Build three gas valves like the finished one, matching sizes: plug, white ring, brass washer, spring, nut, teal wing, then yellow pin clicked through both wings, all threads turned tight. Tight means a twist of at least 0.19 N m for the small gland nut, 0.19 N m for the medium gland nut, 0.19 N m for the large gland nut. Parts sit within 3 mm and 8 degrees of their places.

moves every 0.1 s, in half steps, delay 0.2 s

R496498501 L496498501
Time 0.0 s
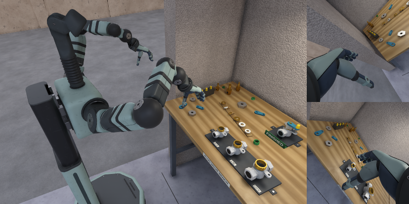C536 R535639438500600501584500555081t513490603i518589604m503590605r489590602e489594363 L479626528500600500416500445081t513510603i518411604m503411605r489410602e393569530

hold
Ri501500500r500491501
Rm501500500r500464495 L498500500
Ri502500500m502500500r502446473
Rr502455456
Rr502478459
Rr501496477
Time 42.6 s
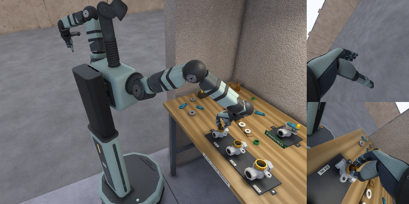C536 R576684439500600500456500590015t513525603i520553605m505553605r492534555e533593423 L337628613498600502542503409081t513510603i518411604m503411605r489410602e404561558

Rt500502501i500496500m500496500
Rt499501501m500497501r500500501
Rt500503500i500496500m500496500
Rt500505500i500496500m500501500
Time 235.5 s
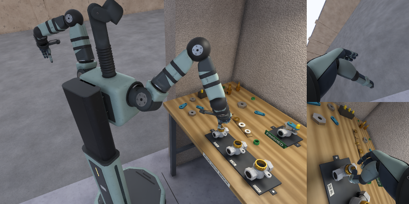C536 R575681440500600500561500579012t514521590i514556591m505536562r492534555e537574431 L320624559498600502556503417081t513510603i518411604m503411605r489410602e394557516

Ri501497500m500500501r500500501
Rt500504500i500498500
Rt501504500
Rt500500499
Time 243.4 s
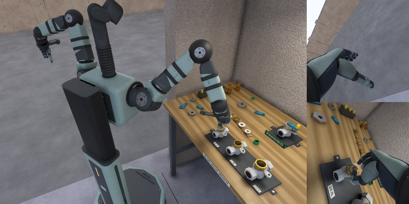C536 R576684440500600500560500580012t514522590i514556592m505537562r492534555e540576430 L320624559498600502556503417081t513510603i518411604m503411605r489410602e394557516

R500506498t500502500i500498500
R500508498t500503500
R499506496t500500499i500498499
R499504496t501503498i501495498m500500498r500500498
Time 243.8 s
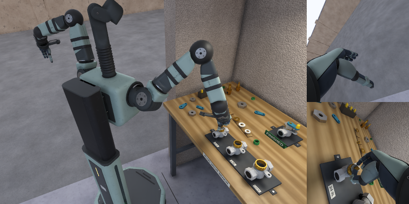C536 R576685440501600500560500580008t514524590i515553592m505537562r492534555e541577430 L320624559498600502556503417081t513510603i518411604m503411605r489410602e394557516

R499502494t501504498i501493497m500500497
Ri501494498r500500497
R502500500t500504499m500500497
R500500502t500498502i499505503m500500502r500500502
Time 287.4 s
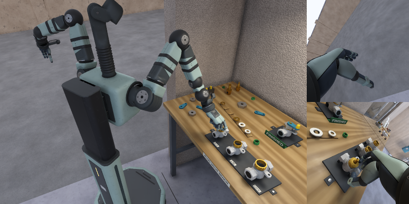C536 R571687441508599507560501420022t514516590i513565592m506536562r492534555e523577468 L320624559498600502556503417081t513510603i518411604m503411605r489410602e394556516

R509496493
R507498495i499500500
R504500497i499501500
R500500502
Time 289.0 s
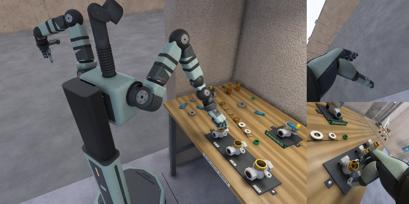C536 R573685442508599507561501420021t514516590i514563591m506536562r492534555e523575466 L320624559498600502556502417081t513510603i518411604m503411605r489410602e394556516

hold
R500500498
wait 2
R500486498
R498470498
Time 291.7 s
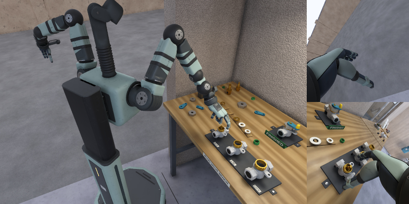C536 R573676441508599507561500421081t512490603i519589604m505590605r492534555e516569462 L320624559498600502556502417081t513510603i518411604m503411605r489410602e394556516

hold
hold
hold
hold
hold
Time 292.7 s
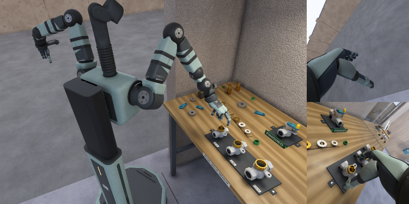C536 R579675457508599508566501425081t512490603i519589604m505590605r492534555e520569472 L319624556498600502561503421081t513510603i518411604m503411605r489410602e396556519

B544494541
B534495533
B520497520
hold
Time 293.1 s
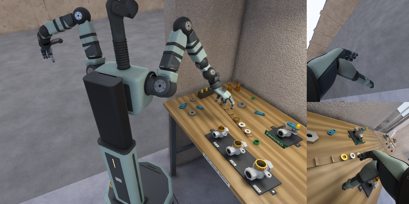C536 R591676485507600507573500432081t512490603i519589604m505590605r492534555e530569495 L321624558497600501569502428081t513510603i518411604m503411605r489410602e401556527

hold
hold
hold
hold
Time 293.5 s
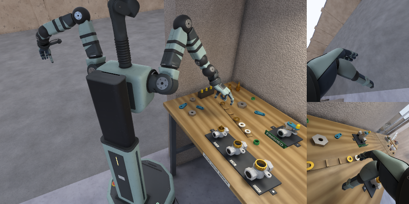C536 R590675486507599509574500433081t512490603i519589604m505590605r492534555e530568497 L319624555498600502570503429081t513510603i518411604m503411605r489410602e401556527

hold
hold
hold
hold
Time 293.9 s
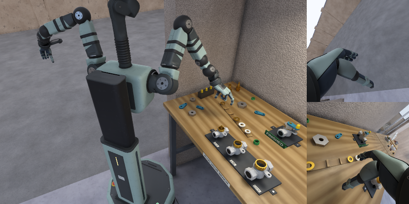C536 R590676487507599508574500433081t512490603i519589604m505590605r492534555e530569497 L320624557497600501570502429081t513510603i518411604m503411605r489410602e401557528

hold
hold
hold
hold
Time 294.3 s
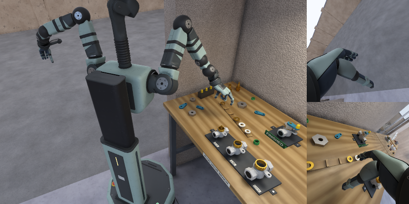C536 R590676487507599508574500433081t512490603i519589604m505590605r492534555e530569497 L320624556498600501570502429081t513510603i518411604m503411605r489410602e401556528

hold
hold
R509498521498484500500
R520498548496468499500t500506501i500494501m500498500
R530498574495452497500t500509501i500490501m500495500
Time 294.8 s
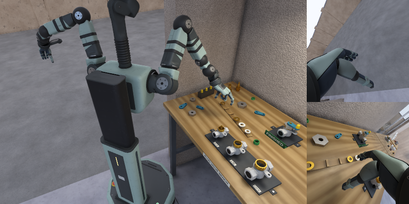C536 R591676489506599508577500436081t512490603i519589604m505590605r492534555e530569498 L320624556498600501570503429081t513510603i518411604m503411605r489410602e401556528

R534498588494440499500t500512501i500488501m500491500
R537498595494434499500t500511500i500489500m500490500
R539500595494434499500t500511500i500489500m500489500
R539502595494434499500t500511500i500489500m500489500
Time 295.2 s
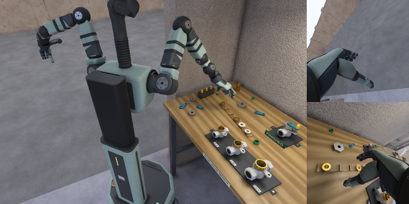C536 R597675504505600506594497467068t513500605i519578605m505583605r492534555e531571500 L320624556498600501570502429081t513510603i518411604m503411605r489410602e401556528

R540502599494434499500t500512500i501489500m500488500
R538506599496434499500t500507500i500490500m500488500
R538508597496434501500t500504500i500495500m500488500
R540512597496432501500t500503500i500496500m500495500
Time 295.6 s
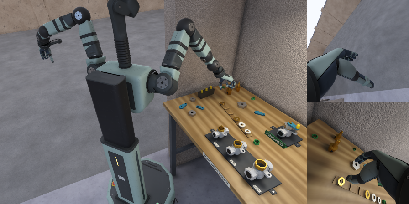C536 R605676528503600503598496521039t513514605i520563605m505568605r492534555e538575501 L320624556498600501570502429081t513510603i518411604m503411605r489410602e401556528

R540516597496432501500t500503500m500495500
R540524597496434501500t500504500m500498500
R537532595496436503500t500502500
R530548576498448502500t500507499i500497500m500496499r500500498
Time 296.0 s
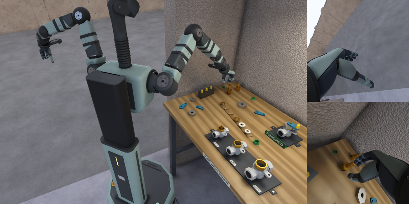C536 R613680550501600501576498565030t513517605i520560605m505560605r492534555e549586503 L320624556498600501570502429081t513510603i518411604m503411605r489410602e401556528

R521558553498462500500t500501500i500501500m500499500r500499500
R510556527500480500500i500501500
R501544506i500501500m500502500r500500501
R498530498
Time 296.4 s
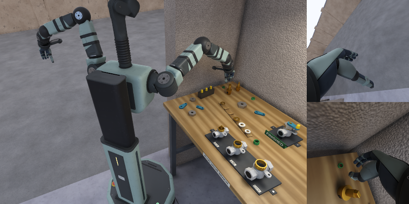C536 R618691562500600499554500584026t513520604i520559605m505558605r492533555e559604505 L320624556498600501570503428081t513510603i518411604m503411605r489410602e401556528

R498520498m500501500
R500510498
hold
hold
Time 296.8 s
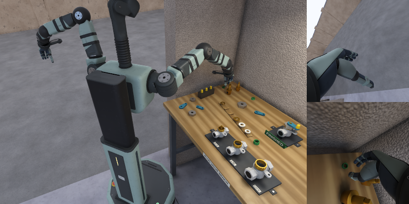C536 R618696562500600500554500584027t512519605i520559605m505560605r492534555e560607506 L320624556498600501570503429081t513510603i518411604m503411605r489410602e401556527

hold
hold
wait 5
R493502505
R487506510
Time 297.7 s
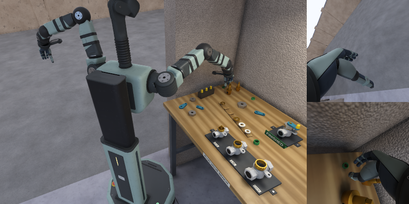C536 R618696562500600500555500584027t512519605i520559605m505560605r492534555e560607506 L320624556498600501570503429081t513510603i518411604m503411605r489410602e401556528

R484508513
R484508513
R489510508
R496514503
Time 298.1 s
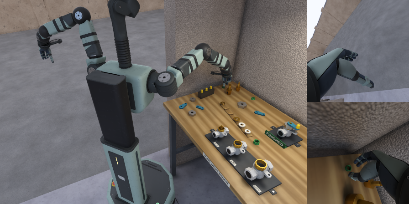C536 R615698565500600500554500584027t512519605i520559605m505560605r492534555e559608507 L320624556498600501570503429081t513510603i518411604m503411605r489410602e401556528

R500516498
R499518496t500502500i500499500m500499500
R500512498t500505500i500496500m500495500
Rt500505500
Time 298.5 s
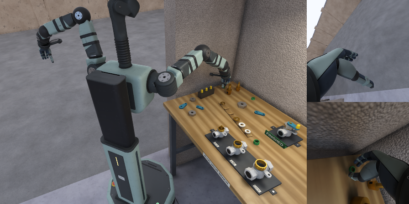C536 R615702565500600500554500584026t513520605i520559605m505559605r492534555e559611508 L320624556498600501570503429081t513510603i518411604m503411605r489410602e401556528

Rt500505500i500496500m500495500
Rt500505500i500496500m500495500
Rt500505500i500496500m500495500
Rt500505500i500496500m500495500
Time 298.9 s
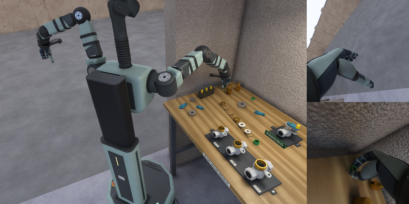C536 R615702565500600500555500584017t513525605i520554605m505554605r492534555e559611508 L320624556498600501570503429081t513510603i518411604m503411605r489410602e401556528

Rt500502499i499500500m500499499
Rt500506498i499498500m500498499r500500499
R500496498t501511497i499496499m500496498r500500497
R500490498t501513496i500495498m500495498
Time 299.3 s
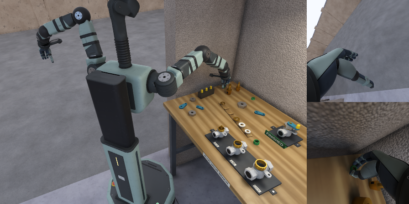C536 R615702565500600500555500584014t513526605i520553606m505552605r492534555e559611508 L320624556498600501570502429081t513510603i518411604m503411605r489410602e401556528

R500476498m500494498
R500460498i499494498m500493497r500500498
R498442498r500500498
R497432496r500500498
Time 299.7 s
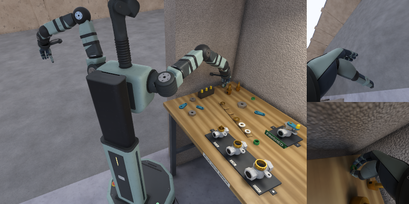C536 R615698565500600500554500584012t513528604i520553605m505552605r492534552e558608508 L320624556498600501570503429081t513510603i518411604m503411605r489410602e401556528

R497426496
R500428498r500500498
R500436498
R500450498
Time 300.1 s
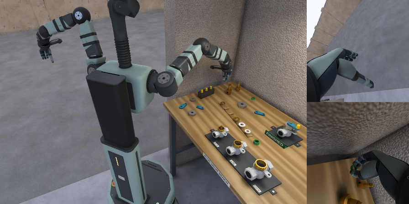C536 R615683565500600500554500584013t513527604i520553605m506552605r492534550e556598505 L320624556498600501570503429081t513510603i518411604m503411605r489410602e401556528

R500472498r500501498
hold
hold
R500498498
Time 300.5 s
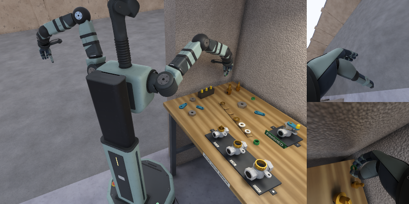C536 R615677565500600500554500584013t513527604i520553605m506552605r492535548e555594504 L320624556498600501570502429081t513510603i518411604m503411605r489410602e401556528

Rr500501499
B499500497
B496502487
B492504472
B487506458
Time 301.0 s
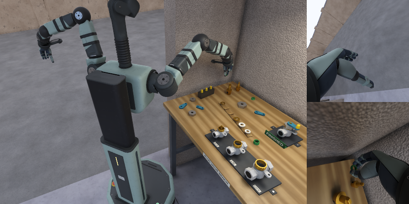C536 R617677561500600500556500583013t513527604i520553605m506552605r492536547e555594502 L322624559498600501568503427081t513510603i518411604m503411605r489410602e401556528

B484507446
B481509437
B479510430
R498500500 B478511426
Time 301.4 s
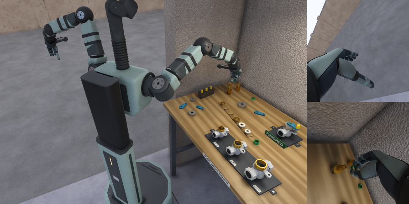C536 R623676532500600500568500574013t513527604i520553605m506552605r492536547e553594482 L330624572498600502557503418081t513510603i518411604m503411605r489410602e405556530

B478511425
B479510428
B481509433
B483508442
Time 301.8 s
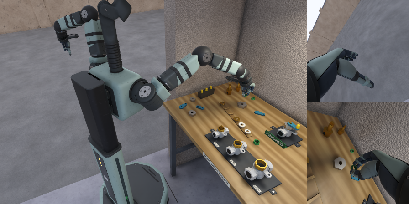C536 R624676483500600500583500555013t513527604i520553605m506552605r492536547e545594454 L350624592498600502535502407081t513510603i518411604m503411605r489410602e412556533

B486507453
B490505465
B494503479
hold
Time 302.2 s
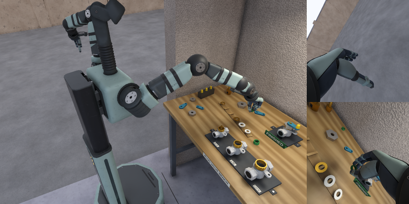C536 R620676458500600500589500545013t513527604i520553605m506552605r492536547e537594436 L361624600499600502524503403081t513510603i518411604m503411605r489410602e416556534

hold
hold
hold
hold
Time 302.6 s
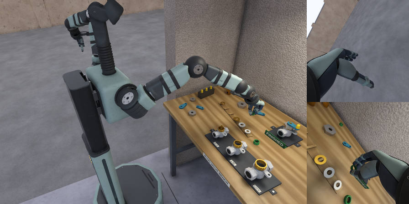C536 R619677456500600500590500544013t513527604i520553605m506552605r492536547e536594435 L363624601498600502523502403081t513510603i518411604m503411605r489410602e417556534

R472496492500496500500
R445496486500492500500
R416492479500488500500
R397492474502486500500
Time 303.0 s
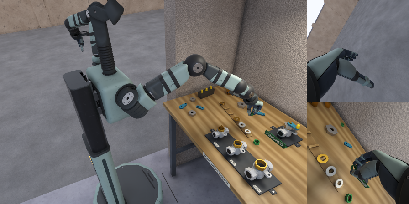C536 R612676454500600500588500547013t513527604i520553605m506552605r492536547e533590435 L362624601499600502523503403081t513510603i518411604m503411605r489410602e417556534

R386494471502484500500
R386496471500484500500
R395500474500486500500
R409502478500488502500
